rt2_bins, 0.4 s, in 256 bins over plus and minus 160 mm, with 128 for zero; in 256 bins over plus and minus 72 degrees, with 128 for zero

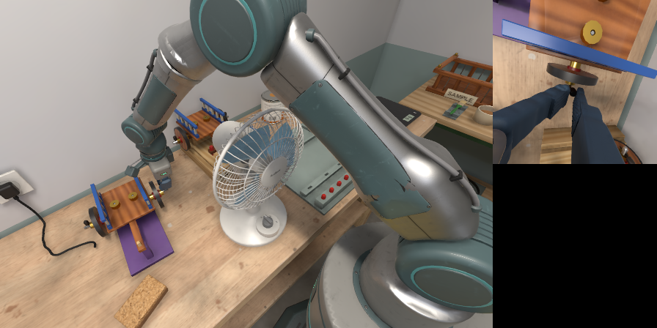R 677 111 95, 22 -2 -98, 94 -28 22, 11. Base. Camera 131 303 658, 49 -52 -70, -75 -66 -4

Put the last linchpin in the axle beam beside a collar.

0 128 128 126 128 128 128 231 128 128 128
